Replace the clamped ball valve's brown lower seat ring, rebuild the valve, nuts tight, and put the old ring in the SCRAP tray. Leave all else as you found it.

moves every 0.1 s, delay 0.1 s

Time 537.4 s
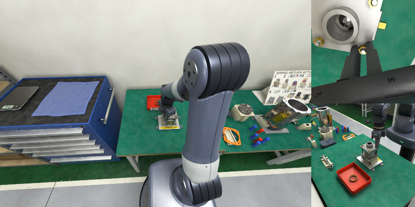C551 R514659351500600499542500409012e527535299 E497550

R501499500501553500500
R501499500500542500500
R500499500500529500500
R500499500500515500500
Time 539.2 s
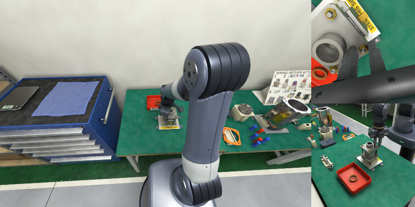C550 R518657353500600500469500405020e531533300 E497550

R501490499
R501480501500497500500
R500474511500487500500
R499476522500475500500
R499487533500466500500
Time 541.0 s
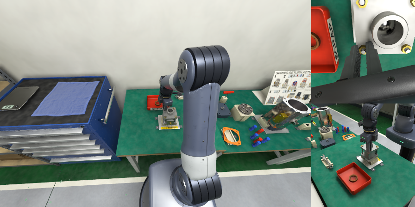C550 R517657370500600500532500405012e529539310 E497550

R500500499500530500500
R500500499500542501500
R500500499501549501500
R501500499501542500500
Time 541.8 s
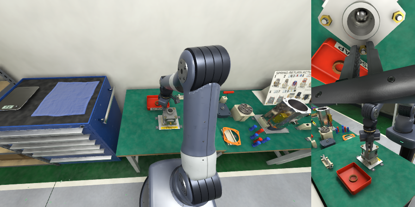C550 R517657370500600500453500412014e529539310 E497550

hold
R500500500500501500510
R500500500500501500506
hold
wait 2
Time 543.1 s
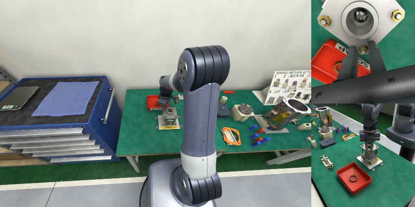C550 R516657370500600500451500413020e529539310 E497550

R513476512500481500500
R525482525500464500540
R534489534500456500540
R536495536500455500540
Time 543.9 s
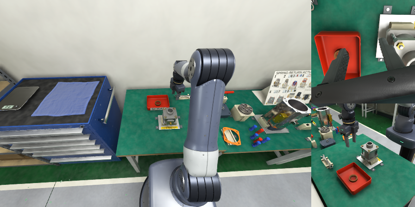C550 R537647392499600499544500410057e539544319 E497550

R536507536500452500500
R536509536501450500500
R535514535501449500500
R533519533500448500500
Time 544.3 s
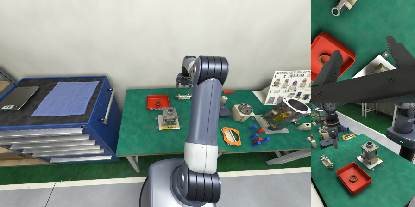C550 R553651409499600499593500462075e546556332 E497550

R528528529500449500500
R522533523501453499500
R513530513501465499500
R505522505501478500500
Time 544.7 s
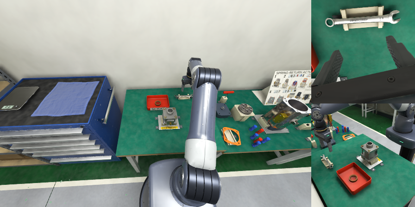C550 R565662421500600499594501535075e552574343 E497550

R502512501501489500500
hold
hold
hold
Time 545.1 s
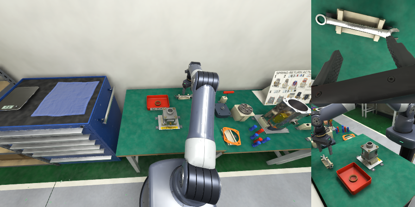C550 R567669423500600500584500554075e553579345 E497550

hold
hold
R499498499
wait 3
R494506501500478500460
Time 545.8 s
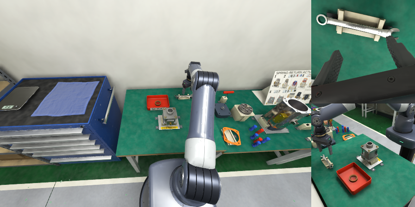C550 R566669423500600500584500554075e553578345 E497550

R489514504500456500460
R486518505500446500460
R486519505500445500468
R489522504500455500500
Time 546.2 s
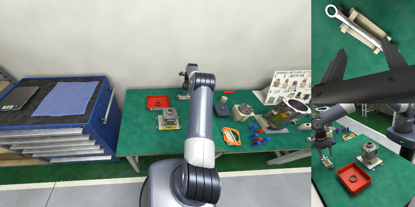C550 R562674424500600500546500589054e551582347 E497550

R492526503500468500500
R496522501500482500500
R499515500501494500469
R501507499
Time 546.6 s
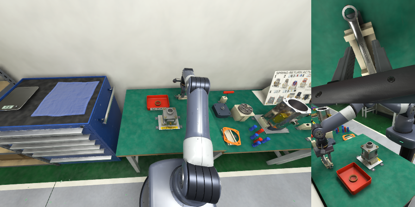C550 R559684426500600499496501600031e550589349 E497550

hold
hold
R500499499
hold
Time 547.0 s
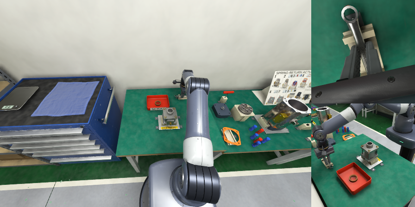C550 R559686426500600500496500600012e550590350 E497550

hold
R500488499
R499475498500499500500
R497461496500497500500
R494455492500494500500
R489452486500492500500
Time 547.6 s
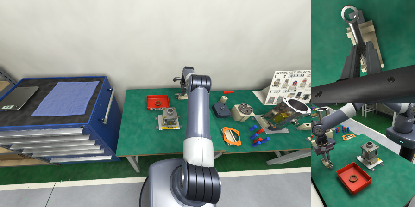C550 R558677425500600500494500600012e549584347 E497550

R484454479499491500500
R478460472499491500500
R473468467500491500500
R470475464500491500500
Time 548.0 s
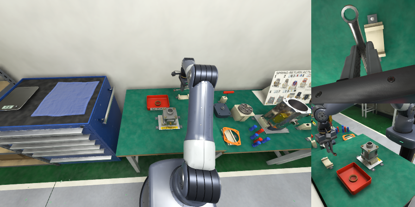C550 R551658417500600500481500598012e545566339 E497550

R468481462500491500500
R467487460499491500500
R466490459499491500500
R466494459500491500500
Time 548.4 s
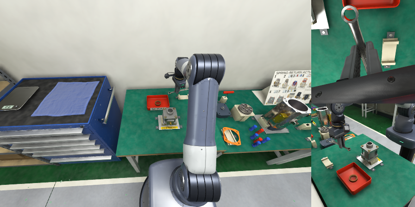C550 R538649401500600500468500595012e539550325 E497550

R466496458500491500500
R466498459500492501500
R465499459500492501500
R466500459499492500500
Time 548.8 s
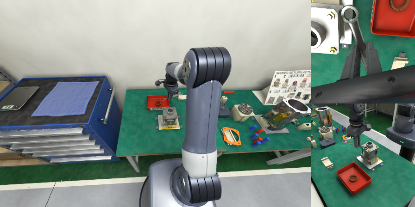C550 R523647383500600500456500590012e533540313 E497550

R466500458499492500500
R466500459500492500500
R467502459500492500500
R468508461500492501500
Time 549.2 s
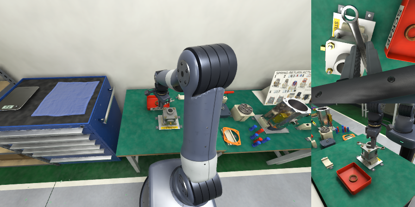C550 R508648365500600500445500584012e527535302 E497550

R472514466500492501500
R482519478499494500500
R493519492
R500512499
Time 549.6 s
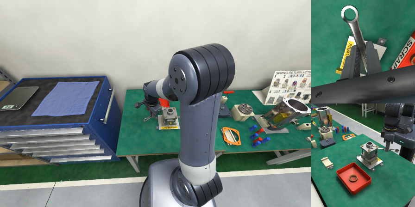C550 R493655350500600500437500577012e519535297 E497550

R501504500500500501500
hold
hold
hold
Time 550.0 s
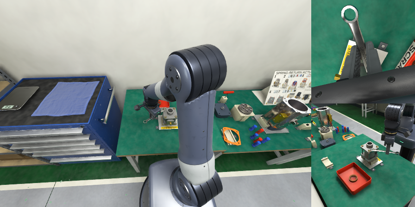C550 R496657351500600499436500577012e521535300 E497550

hold
R502499500
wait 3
R501502499501500500500
R501504499
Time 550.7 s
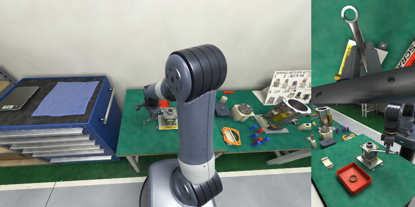C550 R496657351500600500436500577012e522535300 E497550

R500506499
R500506499
R500504499
hold
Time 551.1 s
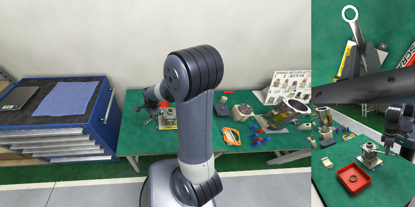C550 R496659351500600501436499577012e521535301 E497550

hold
R501499500
hold
R501500500
R501502500
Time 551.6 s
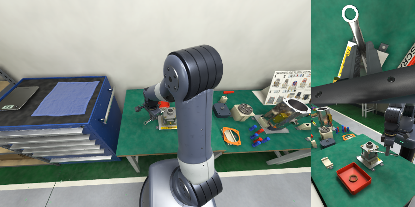C550 R496660351500600500436500577012e521535301 E497550

hold
hold
R501499499500499500500
hold
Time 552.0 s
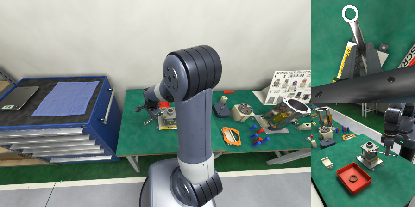C550 R496660351500600500436500577012e521536302 E497550

hold
R500496500
R500493500
R501494500
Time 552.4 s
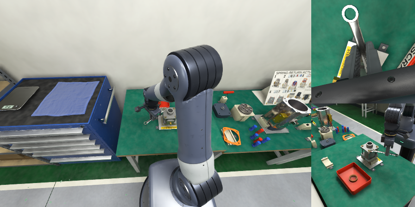C550 R496659351500600500435500576012e521536302 E497550

R502498501
R502502501
R501504501
hold
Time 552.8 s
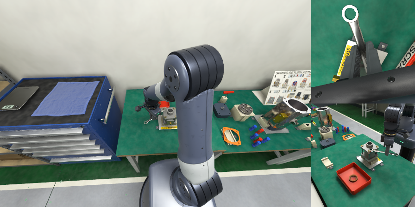C550 R497659351500600500435500576012e521535301 E497550

R501501499
hold
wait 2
R501498499
R501497499
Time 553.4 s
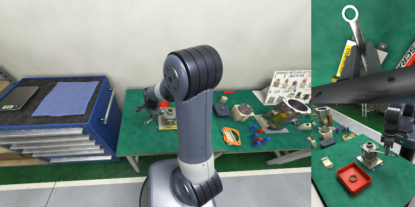C551 R493661350500600501436500577012e517537300 E497550

R501496501499501501500
R502496502
R503498503
R504499504
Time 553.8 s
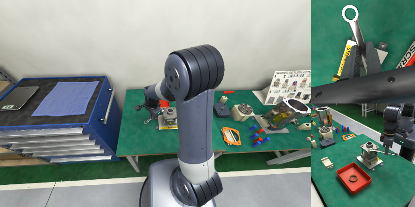C550 R497658352499600499436500577012e521535301 E497550

R504499504
R503499503
R502499502
hold
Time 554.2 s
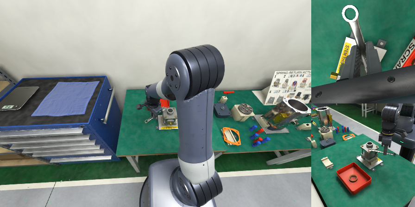C550 R498658353499600499436500577012e522536302 E497550

hold
hold
R495500508500513500500
R489500518500527501500
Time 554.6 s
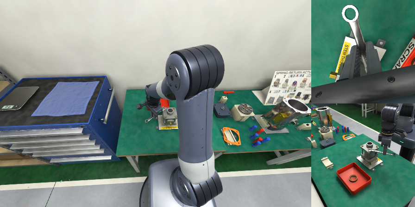C550 R498658354499600499437500578012e522536303 E497550

R487500527500536501500
R490499533501541500500
R495499536501544500500
R500499535500544501500
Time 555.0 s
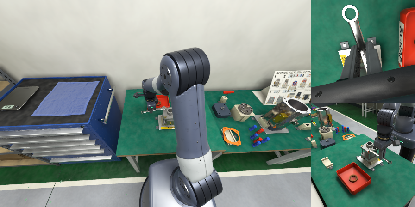C550 R493658367499600500489500599012e519540309 E497550

R507499534500544501500
R512499534501544500500
R518499532501544500500
R523498528500544501500
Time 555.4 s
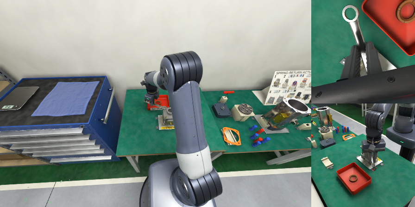C550 R496659382499600501553500585012e519546318 E497550

R528498523500545501500
R531499518500543500500
R530499513501539500500
R526499508501533500500
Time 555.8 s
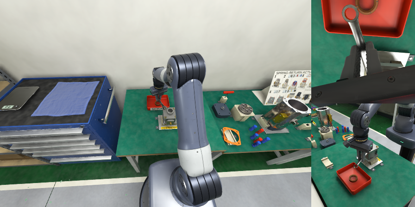C550 R508658392499600501594500535012e524550323 E497550

R520499503500524500500
R513499501500515500500
R507499499500508500500
hold
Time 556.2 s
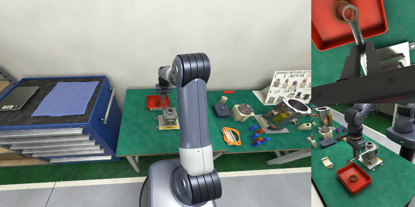C550 R515659394500600502600500504012e528550325 E497550

hold
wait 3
R500498499
hold
R500499499
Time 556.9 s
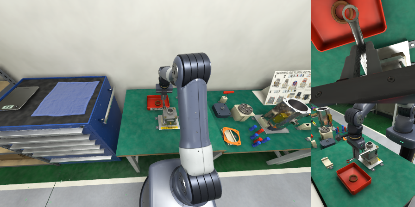C550 R515658394500600502600500503012e528550325 E497550

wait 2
R501498500
R501498502500501500500
R500498503
R499498504
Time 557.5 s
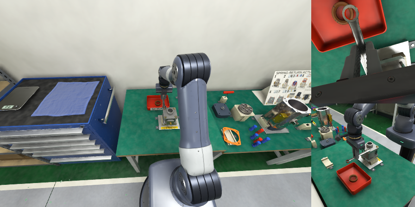C550 R515658394500600502600500502012e528550325 E497550

R499498506
R499498507
R499499504
hold
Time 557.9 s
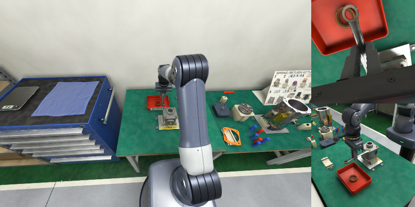C550 R514658397500600502600500502012e528552326 E497550

hold
hold
R501487499500499500500
R500475498500495500500
R497465491500479500500
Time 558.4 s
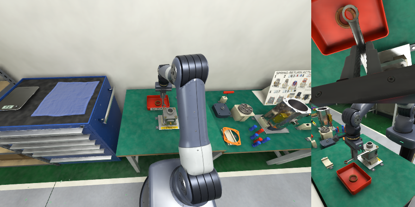C550 R514656397500600501600500503012e528551326 E497550

R494462481499462500500
R489467469499452500500
R485477460499448500500
R483486455499448501500
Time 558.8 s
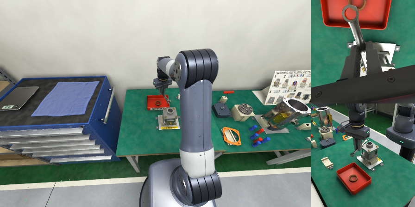C550 R511642390499600501587500550012e528543316 E497550

R482493452499449501500
R482499452499451501500
R482504453500450501500
R483512456500449502500
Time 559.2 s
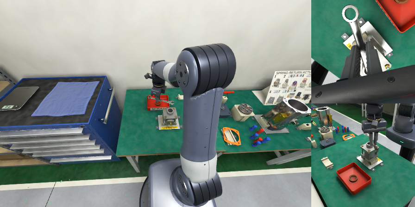C550 R503638370498600499528502596012e527534302 E497550

R485519459500449502500
R488529469500451502500
R493536480501458502500
R497532491500475501500
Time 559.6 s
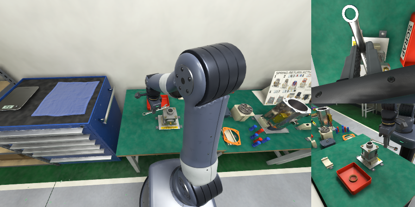C550 R493649352496600497455501589012e521534294 E497550

R500523497
R501515500
R501510500
hold
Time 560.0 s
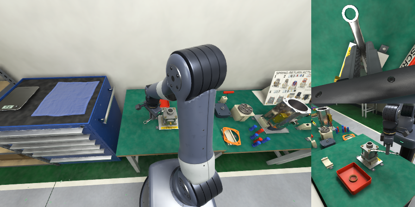C550 R496658350496600496436500576012e522535302 E497550

R501501499
hold
hold
hold
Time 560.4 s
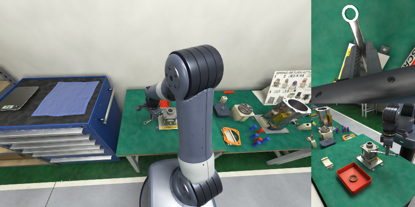C550 R496659351496600497436500577012e521536302 E497550

hold
hold
R501500500
hold
hold
R501501500
R501502500
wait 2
R500501499
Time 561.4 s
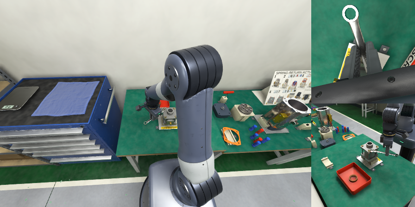C550 R493662350497600497437500577012e517538302 E497550

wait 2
R500499499499499502500
R500497499
R501496500499500502500
R502495500
